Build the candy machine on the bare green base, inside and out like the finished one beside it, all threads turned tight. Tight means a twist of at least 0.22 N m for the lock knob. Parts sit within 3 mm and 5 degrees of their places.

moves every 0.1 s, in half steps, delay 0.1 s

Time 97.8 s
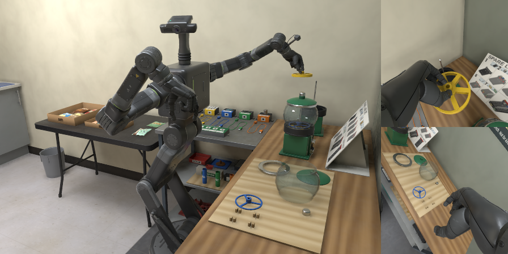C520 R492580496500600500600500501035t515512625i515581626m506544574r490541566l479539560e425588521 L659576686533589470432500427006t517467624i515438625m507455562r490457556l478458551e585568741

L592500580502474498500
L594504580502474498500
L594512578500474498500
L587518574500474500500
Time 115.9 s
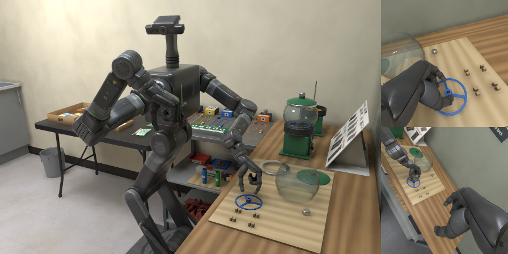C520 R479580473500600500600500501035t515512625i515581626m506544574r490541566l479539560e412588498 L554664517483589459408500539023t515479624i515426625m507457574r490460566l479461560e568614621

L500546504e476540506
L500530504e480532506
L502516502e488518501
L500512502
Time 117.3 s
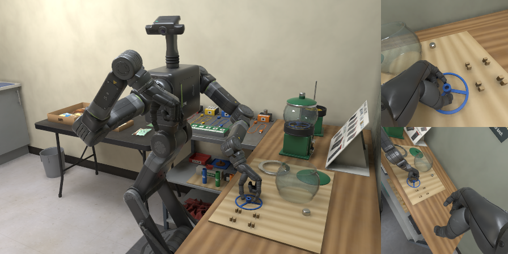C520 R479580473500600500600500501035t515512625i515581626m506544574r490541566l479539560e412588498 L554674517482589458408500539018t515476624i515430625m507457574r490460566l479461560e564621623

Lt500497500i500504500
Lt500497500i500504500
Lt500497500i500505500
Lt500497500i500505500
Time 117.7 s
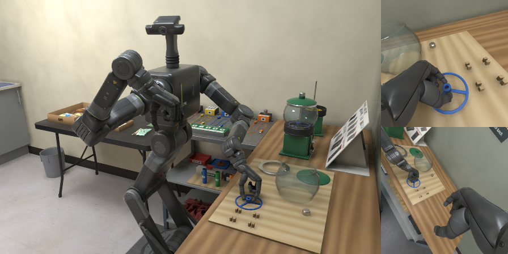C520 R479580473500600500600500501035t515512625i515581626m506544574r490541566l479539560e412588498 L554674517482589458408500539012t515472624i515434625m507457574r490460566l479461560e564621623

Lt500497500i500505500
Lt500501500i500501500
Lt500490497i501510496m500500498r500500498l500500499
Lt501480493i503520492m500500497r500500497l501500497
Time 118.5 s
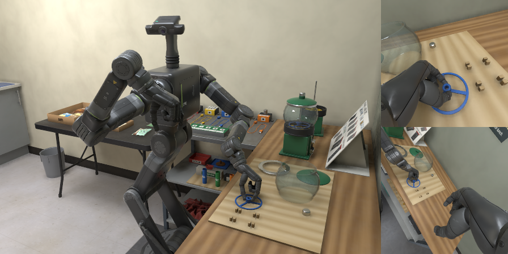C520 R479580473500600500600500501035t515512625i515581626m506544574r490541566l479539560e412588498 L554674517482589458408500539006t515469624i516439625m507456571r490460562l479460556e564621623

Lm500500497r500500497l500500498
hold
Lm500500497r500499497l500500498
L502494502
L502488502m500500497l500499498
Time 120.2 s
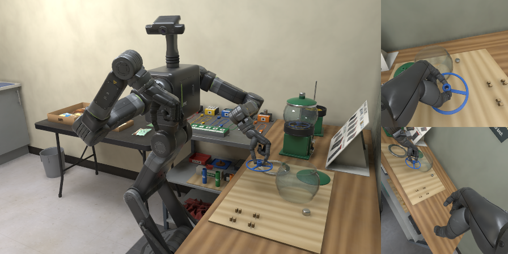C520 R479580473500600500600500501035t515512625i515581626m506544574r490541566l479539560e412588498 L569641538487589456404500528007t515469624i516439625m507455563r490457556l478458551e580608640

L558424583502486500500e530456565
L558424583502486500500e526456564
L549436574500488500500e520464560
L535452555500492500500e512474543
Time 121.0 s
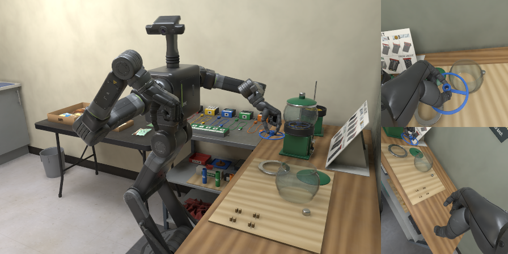C520 R479580473500600500600500501035t515512625i515581626m506544574r490541566l479539560e412588498 L586619561494589455401501514007t515469624i516439625m507455563r490457556l478458551e588596660

hold
B500501500
B500509500
B501524500
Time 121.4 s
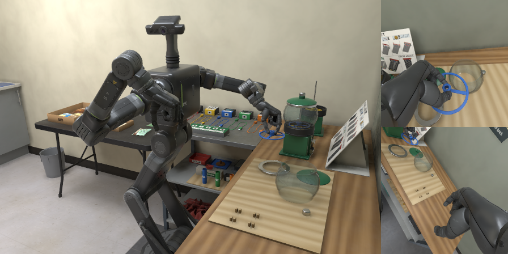C520 R479580473500600500600500501035t515512625i515581626m506544574r490541566l479539560e412588498 L586619561494589455401501514007t515469624i516439625m507455563r490457556l478458551e588596660

B502540500
B502549500
B502549500
B502542500
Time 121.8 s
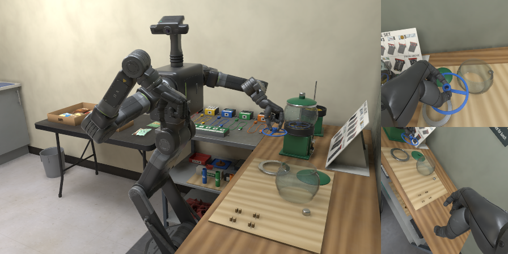C520 R486580486500600500600500501035t515512625i515581626m506544574r490541566l479539560e420588510 L593619573494589455401501514007t515469624i516439625m507455563r490457556l478458551e596597674

B501527500
hold
hold
hold
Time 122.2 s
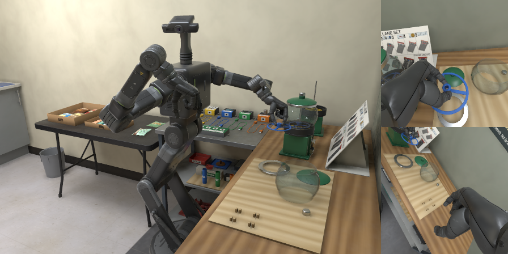C520 R494579499499600499600501502035t515512625i515581626m506544574r490541566l479539560e426588522 L601619587494589454401500514007t515469624i516439625m507455563r490457556l478458551e602596682

hold
Lt504474490
hold
hold
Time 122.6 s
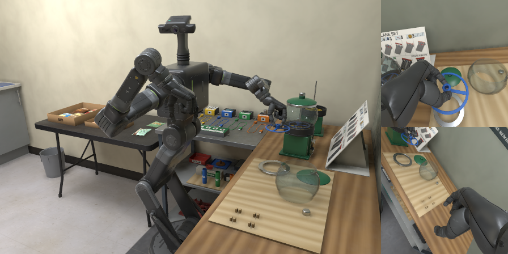C520 R492580495500600501600500501035t515512625i515581626m506544574r490541566l479539560e425588521 L599619583494589455401501514007t515469624i516439625m507455563r490457556l478458551e602596683

hold
hold
L498498498
hold
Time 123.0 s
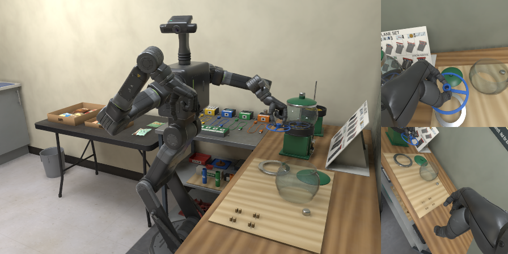C520 R493580496500600500600500501035t515512625i515581626m506544574r490541566l479539560e426588521 L599619584494589455401500514007t516469624i516439625m507455563r490457556l478458551e602597682

L503496508
L507486511
L512472519500498500500
L519456528500494500500
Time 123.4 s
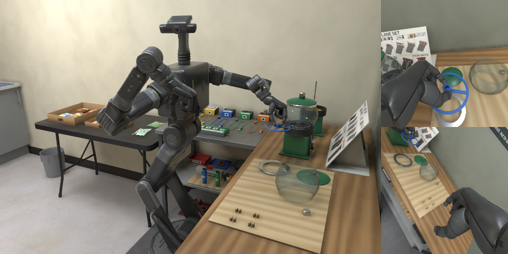C520 R493580497500600500600500501035t515512625i515581626m506544574r490541566l479539560e425588521 L599619585494589455401501514007t516469624i516439625m507455563r490457556l478458551e602596683

L526440540500492500500
L535422553500492500500
L542408562500492500500e508448545
L544404568500490500500
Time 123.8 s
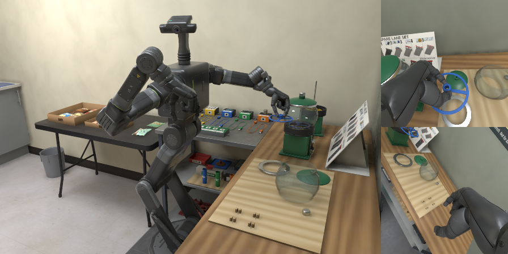C520 R492580496500600500600500501035t515512625i515581626m506544574r490541566l479539560e426588521 L604608591496589455400501510007t516469624i516439625m507455563r490457556l478458551e603591688

L547406570500488500500
L549412572500488500500
L551418576500488500500
L556426581500488500500
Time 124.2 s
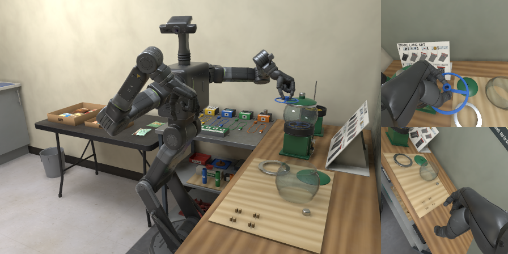C520 R493580497500600500600500501035t515512625i515581626m506544574r490541566l479539560e426588521 L614590604500589454400501502007t516469624i516439625m507455563r490457556l478458551e604581697

L558430587500486500500e489466555
L561440591500484500500e485470560
L563450593500484500500
L565458594500484500500
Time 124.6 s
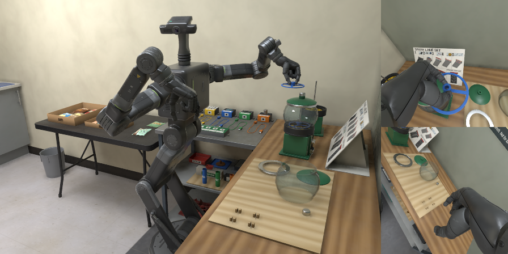C520 R493580497500600500600500501035t515512625i515581626m506544574r490541566l479539560e426588521 L625576620504589454400501493007t516469624i516439625m507455563r490457556l478458551e602575709

L565470596500484500500
L568478600500484500500
L568486602500484500500
L570494602500484500500e471500557
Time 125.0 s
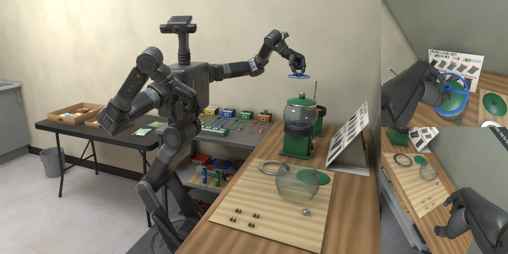C520 R492580496500600500600500501035t515512625i515581626m506544574r490541566l479539560e426588521 L638570639508589455402500483007t516469624i516439625m507455563r490457556l478458551e598574719

L570502602500482500500
L570510602500482500500
L568514600500484500500
L570514600500484500500
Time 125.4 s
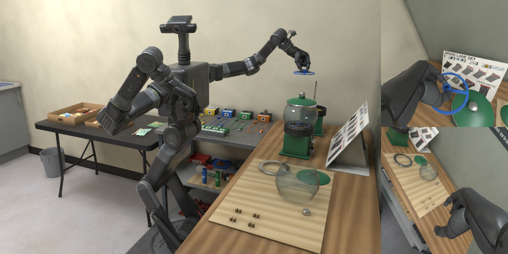C520 R492580497500600500600500501035t515512625i515581626m506544574r490541566l479539560e425588521 L652570659513589456404500472007t516469624i516439625m507455563r490457556l478458551e593574729

L568514600500482498500
L568516600502482498500
L567516598502484500500
L570516600500484500500e493496513
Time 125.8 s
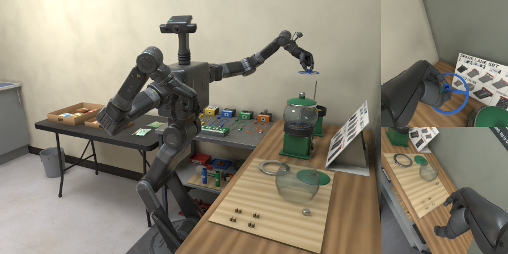C520 R493580497500600500600500501035t515512625i515581626m506544574r490541566l479539560e425588521 L666573678518589458408500461007t516469624i516439625m507455563r490457556l478458551e589576735

L569516598500482500500e495496509
L568518600500482498500
L567522598500482498500
L567528596500484500500
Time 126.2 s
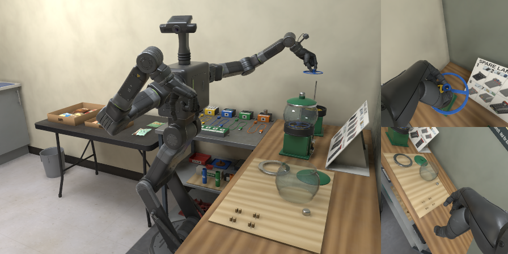C520 R493580497500600500600500501035t515512625i515581626m506544574r490541566l479539560e425588521 L680576697522589460413500451007t516469624i516439625m507455563r490457556l478458551e588575737

L560534587502486500500
L548542566502488500500
L532544543500490498500
L516540519
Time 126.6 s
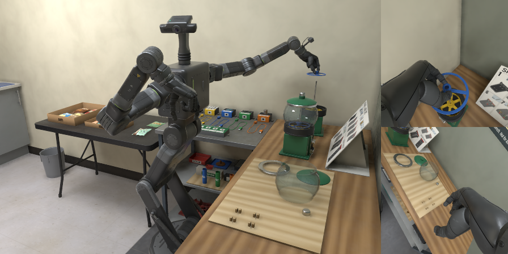C520 R493580497500600500600500501035t515512625i515581626m506544574r490541566l479539560e425588521 L692583714525589463418500443007t516469624i516439625m507455563r490457556l478458551e590576734

L505532506
L500520500
L498510500
L500504500
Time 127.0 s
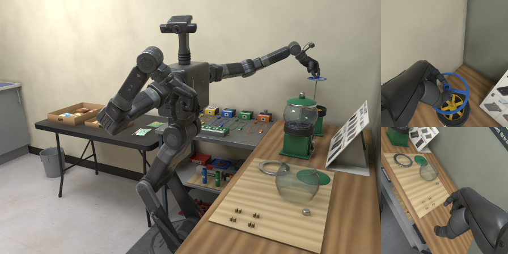C520 R493580497500600500600500501035t515512625i515581626m506544574r490541566l479539560e425588521 L694590717527589463419500441007t516469624i516439625m507455563r490457556l478458551e589578735

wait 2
L500498498
hold
L500500498502502500500
L500502496
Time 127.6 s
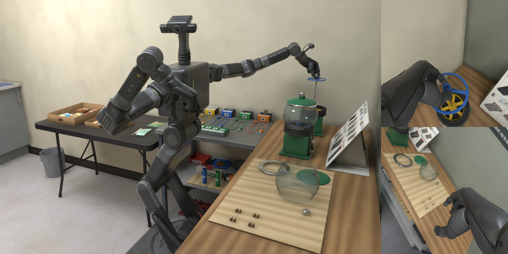C520 R493580497500600500600500501035t515512625i515581626m506544574r490541566l479539560e425588521 L694590717527589463419500441007t516469624i516439625m507455563r490457556l478458551e589578735

L500506496
L500508498
L500510500
L500510500
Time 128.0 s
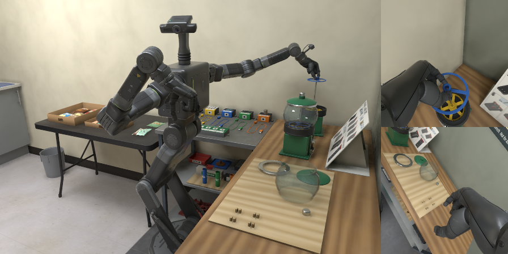C520 R493580497500600500600500501035t515512625i515581626m506544574r490541566l479539560e425588521 L694591716527589463418501442007t516469624i516439625m507455563r490457556l478458551e589579736

L500510500
L500510500
L500510500t502473489i504524490
hold
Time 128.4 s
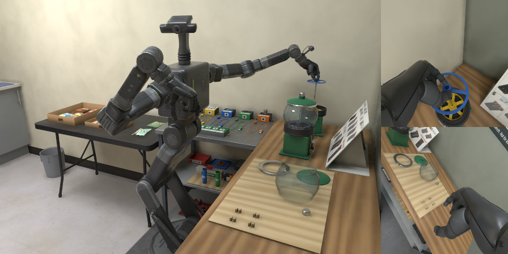C520 R493580497500600500600500501035t515512625i515581626m506544574r490541566l479539560e425588521 L694594716527589463419501442007t516469624i516439625m507455563r490457556l478458551e588580736

L500502500
L502498500t506474489
Lt511474490i496523489
hold
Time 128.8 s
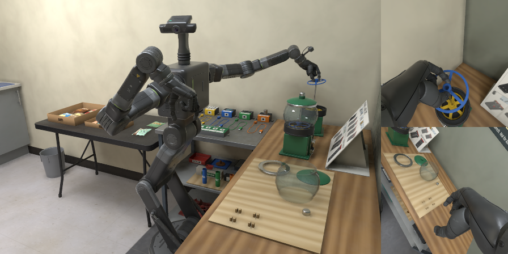C520 R492580497500600500600500501035t515512625i515581626m506544574r490541566l479539560e425588521 L693594716527589463418501442004t509467622i525442625m507455563r490457556l478458551e588580736

Lt514475490
Li504524489
hold
L500500498t502473489i505524490
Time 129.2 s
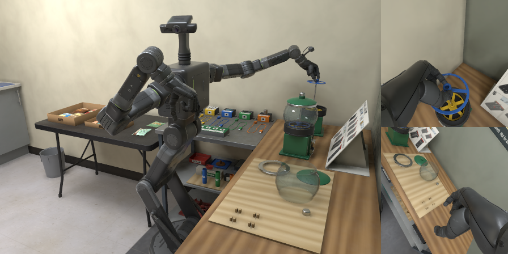C520 R493580497500600500600500501035t515512625i515581626m506544574r490541566l479539560e425588521 L694595717527589463419501442007t519469624i515439625m507455563r490457556l478458551e588580736

L502510498
L502524498t499474490
L502542500
L502558500
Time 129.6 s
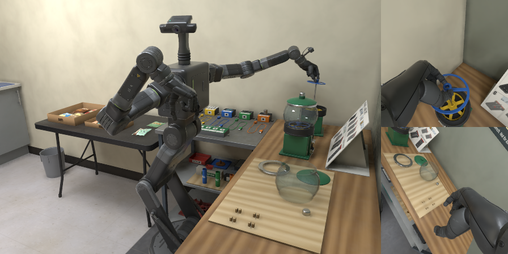C520 R492580497500600500600500501035t515512625i515581626m506544574r490541566l479539560e425588521 L693596717527589463419501442006t520468624i515439625m507455563r490457556l478458551e588581737

L502574500
L502584500
L502588500
L502590500
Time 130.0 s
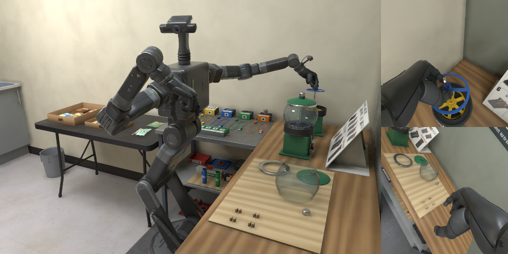C520 R492580497500600500600500501035t515512625i515581626m506544574r490541566l479539560e425588521 L694610717527589463418501442007t519468624i515439625m507455563r490457556l478458551e586585739

L502588500t500474489
L502586500
L502570500
L502552500
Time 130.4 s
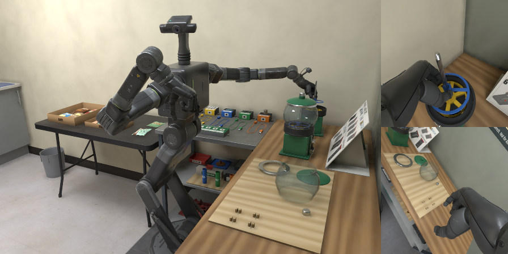C520 R492580497500600500600500501035t515512625i515581626m506544574r490541566l479539560e425588521 L694627717527589463418501442007t518468624i515439625m507455563r490457556l478458551e584590740

L502532500t500474490i505525489
L502522500
L502514500
L502508500
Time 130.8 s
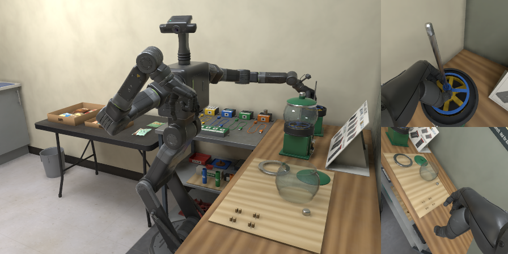C520 R492580497500600500600500501035t515512625i515581626m506544574r490541566l479539560e425588521 L694635717527589463418501442007t517468624i515439625m507455563r490457556l478458551e584592739

hold
hold
Lt500481493i503518493
Lt500494499i501505499
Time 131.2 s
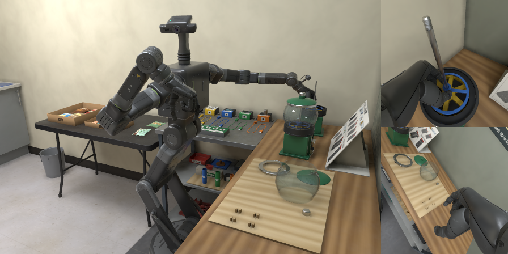C520 R492580497500600500600500501035t515512625i515581626m506544574r490541566l479539560e425588521 L694636717527589463418501442007t517469624i515439625m507455563r490457556l478458551e584593739

Lt500501500i500499500
Lt500501500i500499500
Lt501501500i500498500
L500500500t500502500i500498500
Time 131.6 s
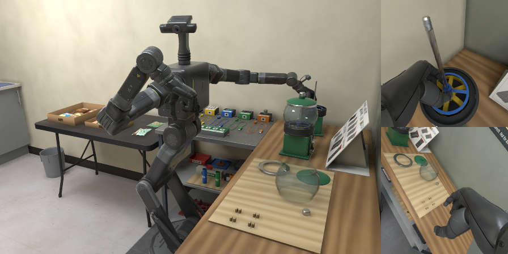C520 R492580497500600500600500501035t515512625i515581626m506544574r490541566l479539560e425588521 L694636717527589463418501442010t516471624i515437625m507455563r490457556l478458551e584593739

Lt500506500i500494500m500500502r500501502l500501501
Lt499509500i500489500m500502504r500502504l500501504
Lt499507500i500488500m499502507r500504505l500501503
Li499490500m499501507r500502506l501501505
